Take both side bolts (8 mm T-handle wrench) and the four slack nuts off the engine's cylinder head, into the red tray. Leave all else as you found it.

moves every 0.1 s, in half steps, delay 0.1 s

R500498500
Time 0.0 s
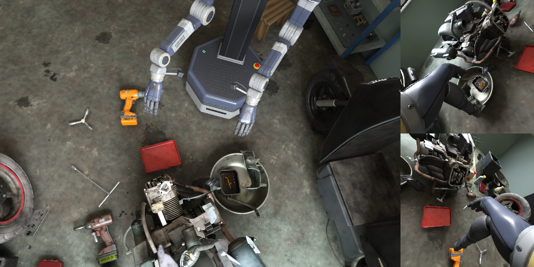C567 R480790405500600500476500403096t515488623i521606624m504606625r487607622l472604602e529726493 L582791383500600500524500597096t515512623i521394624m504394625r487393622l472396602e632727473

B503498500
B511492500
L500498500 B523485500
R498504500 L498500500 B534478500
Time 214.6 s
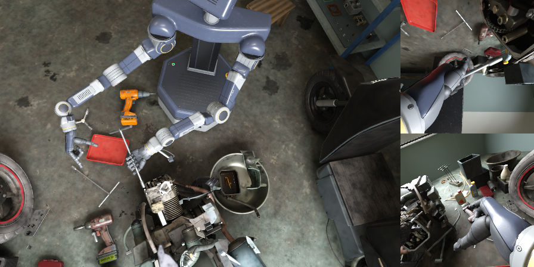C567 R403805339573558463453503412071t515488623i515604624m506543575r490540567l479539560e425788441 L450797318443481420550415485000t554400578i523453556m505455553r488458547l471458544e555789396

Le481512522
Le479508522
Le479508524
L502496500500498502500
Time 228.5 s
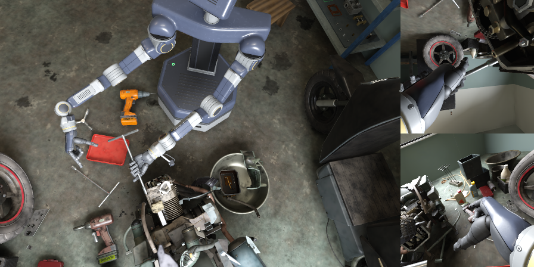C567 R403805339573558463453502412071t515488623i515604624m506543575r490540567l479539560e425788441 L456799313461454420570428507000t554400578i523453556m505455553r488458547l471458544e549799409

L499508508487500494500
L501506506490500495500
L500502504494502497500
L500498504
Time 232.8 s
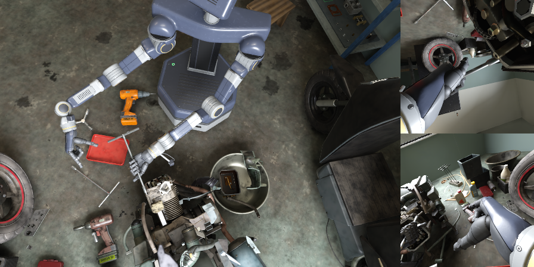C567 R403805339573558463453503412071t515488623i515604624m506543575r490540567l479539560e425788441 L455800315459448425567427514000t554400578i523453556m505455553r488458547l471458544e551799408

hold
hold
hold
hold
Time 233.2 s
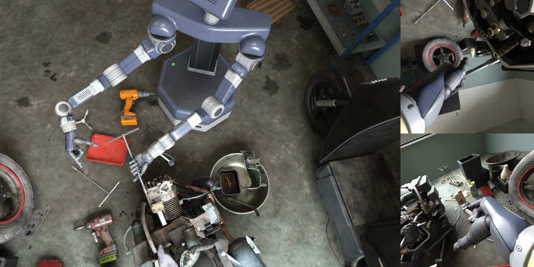C567 R403805339573558463453502412071t515488623i515604624m506543575r490540567l479539560e425788441 L455800315459448425567427514000t554400578i523453556m505455553r488458547l471458544e551799408

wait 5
L500498502
L500496504
L499494506
L497494510
L495492511
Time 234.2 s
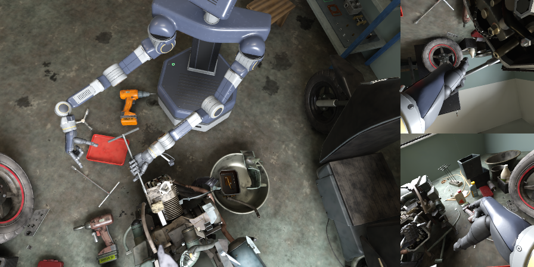C567 R403805339573558463453503412071t515488623i515604624m506543575r490540567l479539560e425788441 L455800315459449425567427514000t554400578i523453556m505455553r488458547l471458544e551800409

L495492511
L494490513
L493490513
L495490511
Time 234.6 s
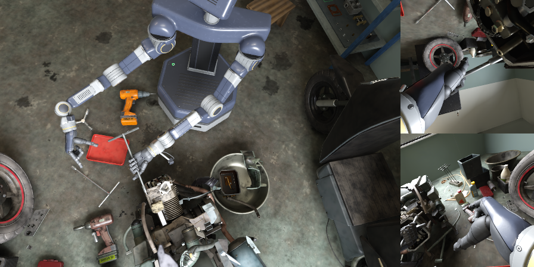C567 R403805339573558463453503412071t515488623i515604624m506543575r490540567l479539560e425788441 L454799317459448425566427514000t554400578i523453556m505455553r488458547l471458544e549801411

L497492510
L497494508
L498494504
hold
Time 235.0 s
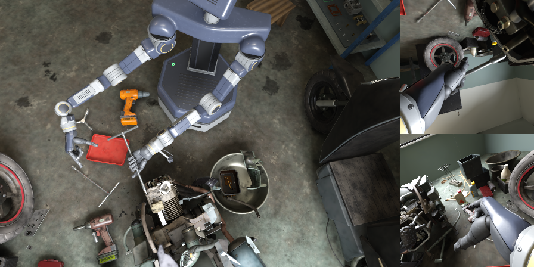C567 R403805339573558463453503412071t515488623i515604624m506543575r490540567l479539560e425788441 L453798319459448425567427514000t554400578i523453556m505455553r488458547l471458544e548802414

hold
L500496502
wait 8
L498494504
L497492508
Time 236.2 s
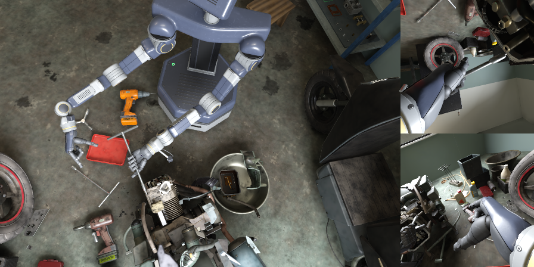C567 R403805339573558463453503412071t515488623i515604624m506543575r490540567l479539560e425788441 L453798320459448425566427514000t554400578i523453556m505455553r488458547l471458544e547802415

L495490511
L492488515
L490486519
L490484521
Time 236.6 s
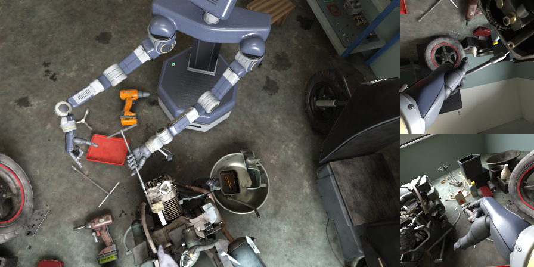C567 R403805339573558463453503412071t515488623i515604624m506543575r490540567l479539560e425788441 L452797322459448425566427514000t554400578i523453556m505455553r488458547l471458544e545802418

L489484523
L489484525
L489482527
L489480527
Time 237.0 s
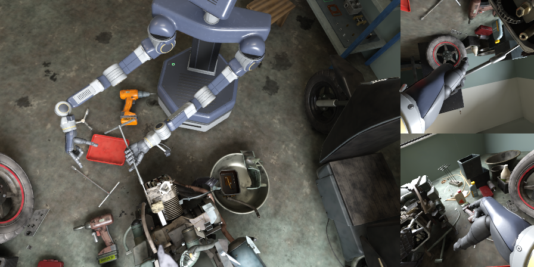C567 R403805339573558463453503412071t515488623i515604624m506543575r490540567l479539560e425788441 L449794327459448425567427514000t554400578i523453556m505455553r488458547l471458544e540802426

L489482525e467484541
L489484523e470482537
L490486521e474484531
L492488517e479484526
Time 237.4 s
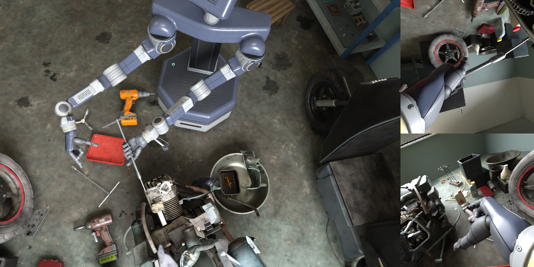C567 R403805339573558463453503412071t515488623i515604624m506543575r490540567l479539560e425788441 L447791333459448425567427514000t554400578i523453556m505455553r488458547l471458544e534800435

L494490513e484486520
L497492510e488490515
Le491492507
L500498502
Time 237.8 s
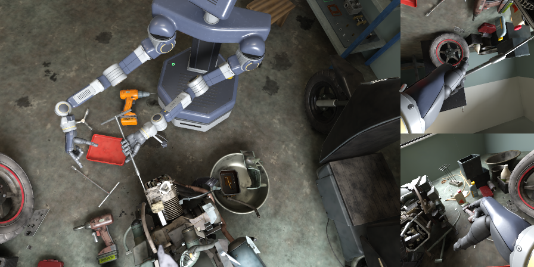C567 R403805339573558463453503412071t515488623i515604624m506543575r490540567l479539560e425788441 L445789336459448425567427514000t554400578i523453556m505455553r488458547l471458544e531798439

hold
hold
hold
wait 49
L496492516
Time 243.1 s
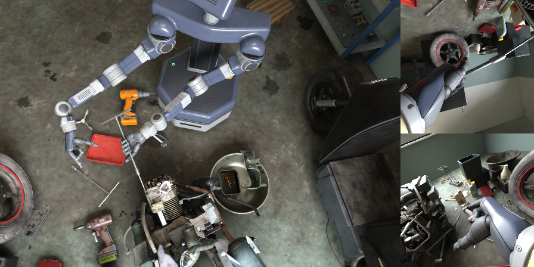C567 R403805339573558463453503412071t515488623i515604624m506543575r490540567l479539560e425788441 L445789336459448425567427514000t554400578i523453556m505455553r488458547l471458544e531798439

R506496501t500509501i500496501 L490486535500500500500
R522486500504502502500t500516501i500488501 L486482555498500500500e480482556
R544476501510506503500t500515497i500488500 L489482565498500500500e480480568
R572464502513508506500t500512491i500492498 L503488567496500500500e497496568
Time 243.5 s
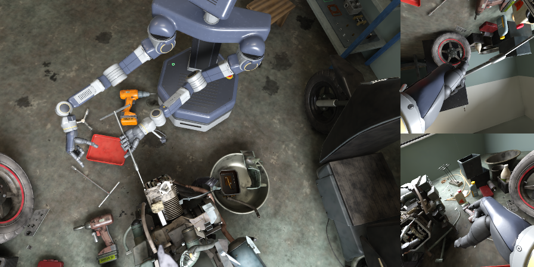C567 R405804339572559464453503412058t515497624i515597626m506543575r490540567l479539560e425789442 L443787343459447426566427515000t554400578i523453556m505455553r488458547l471458544e528796447

R594458502517510506500t501513483i500490487 L522496559494500501500e518520556
R602452501517510508500t501510486i501488482 L545508551492498503500e546548541
R605452499519510508500t501512492i501490486 L561514547487498505500e571568528
R605452499519512506500t500510497i501491494 L572516542487500505500e591578512
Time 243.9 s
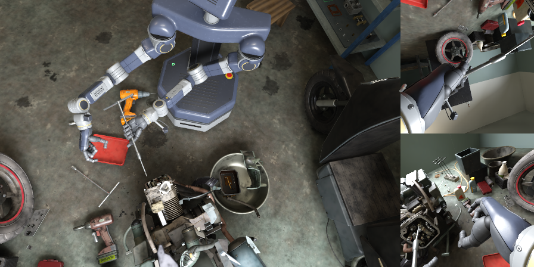C567 R423796340567566466446511416032t516515609i516580613m506543575r490540567l479539560e426793447 L447787356459444428567428519000t554400578i523453556m505455553r488458547l471458544e533801459

R603452499519512506500t500505499i501490499 L576518541487502505500e605576499
R602456501519510506500i501495500 L578520539487502507500e614568490
R602460501519510506500i500495500 L578522537487500505500e617556483
R603468499519512506500i500497500 L579524529488498501500e617546479
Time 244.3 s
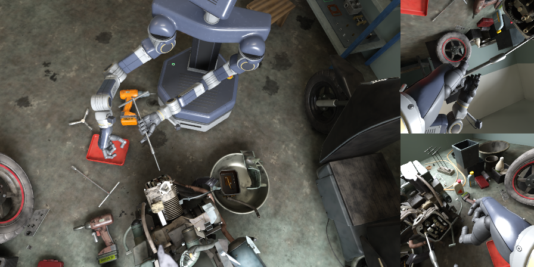C567 R445787340560574471438520424018t517523606i517569608m506543575r490540567l479539560e425787441 L463791365460435435569432525000t554400578i523453556m505455553r488458547l471458544e555817460

R603474499519512506500t500503500 L591530528488498499500e631540476
R607482500519510508500t501504500 L590530522490502497500e621524479
R605488499519510508500t500501500i500498499m500500499r500500499 L583522515492502497500
R605496499519512506500t500505498i501493497m500500497r500500497l500501498 L585526509493500493500
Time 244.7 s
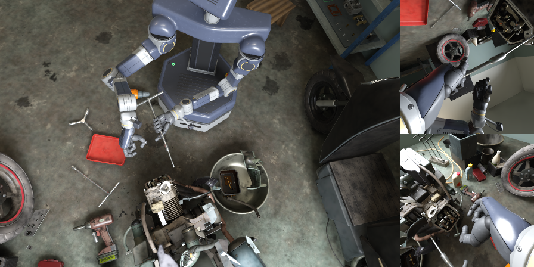C567 R467782340553581477431526433015t517525606i517567608m506543575r490540567l479539560e428778427 L481796371459430441568434531000t554400578i523453556m505455553r488458547l471458544e580825456

R605502499519512506500t500501500i500499500m500501500r500500499l500501500 L586526503493500491500
R607512500519510508500i500503501r500500501e566466431 L587526497493502489500
R607518500521510508500e573468436 L587526495493502489500e600478485
R607522500521512508500e583474439 L587526495493502489500e598470483
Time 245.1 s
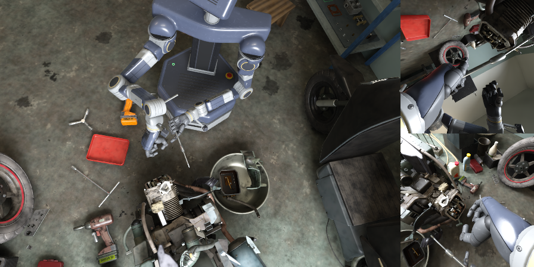C567 R490783340547587485424531443012t517528606i518565607m506544574r490540565l478539559e440770411 L499802373453430446564431534000t554400578i523453556m505455553r488458547l471458544e603823453

R609524500519512506500e592478446 L583526495495500489500
R607524500519512506500e598480454 L567520495495500489500
R604526501519512508500e605480461 L547514497497500492500
R600534501517510508500e606486471 L524506499
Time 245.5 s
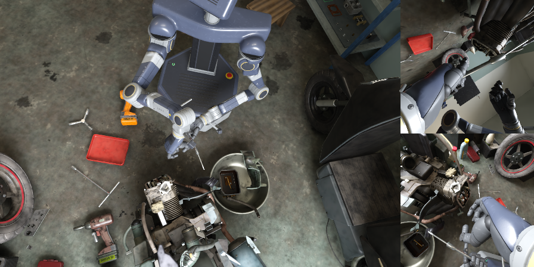C567 R513788340541591495417535456013t517527606i518567608m506544574r490540566l478540560e460765399 L516808372447432450558428537000t554400578i523453556m505455553r488458547l471458544e623816449

R591544500515508506500e594496484
R572562502510506503500e571514496
R554576504e544528503
R536570504
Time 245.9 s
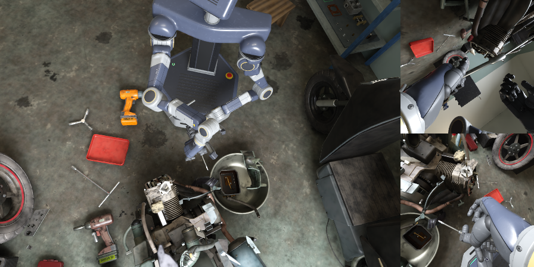C567 R533799340536593503413535466014t517527606i518567608m506544574r490540566l478540560e480764395 L520809372446432451557427538000t554400578i523453556m505455553r488458547l471458544e626814448

R522552502500500500500
R512528503
L500498500
hold
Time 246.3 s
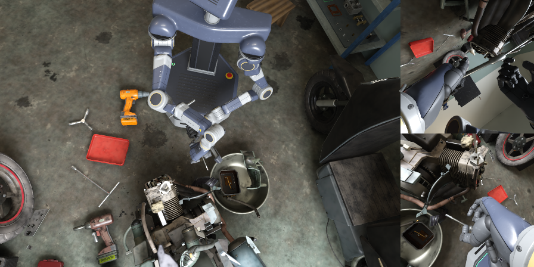C567 R538811341536593504413535466014t517527606i518567608m506544574r490540566l478540560e484769396 L520809372446432451557427538000t554400578i523453556m505455553r488458547l471458544e626814448

hold
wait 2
R498498500 L498500502
hold
R498498500
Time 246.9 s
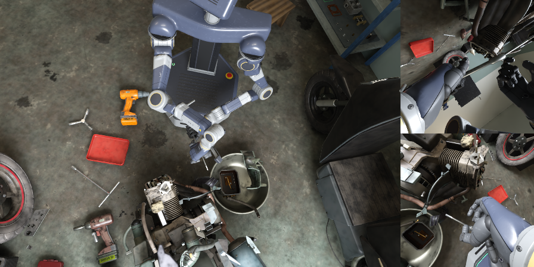C567 R538811341536593504413535466014t517527606i518567608m506544574r490540566l478540560e484769396 L519810372446432451557427538000t554400578i523453556m505455553r488458547l471458544e626814448

hold
hold
R506514503
R512530503
R514536504
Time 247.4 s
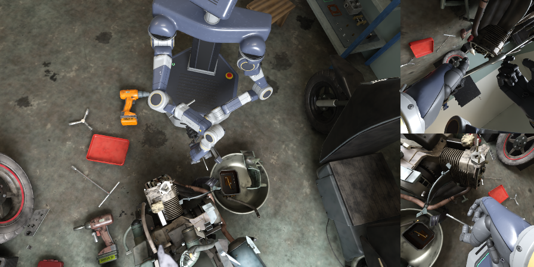C567 R539813341536593504413535466014t517527606i518567608m506544574r490540566l478540560e484769396 L519810372446432451557427538000t554400578i523453556m505455553r488458547l471458544e626814448

R514532502
R510520503
hold
hold
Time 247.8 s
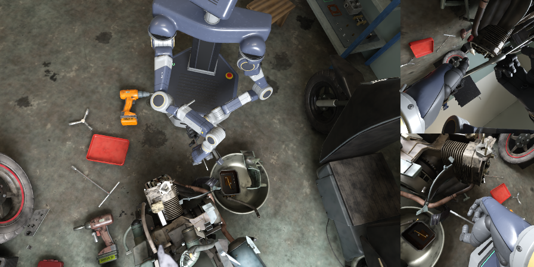C567 R541819341536593504413535466014t517527606i518567608m506544574r490540566l478540560e487772397 L519810372446432451557427538000t554400578i523453556m505455553r488458547l471458544e626814448

hold
Rt501505500i500495500
hold
Ri500495500
Rt500502500i501495500
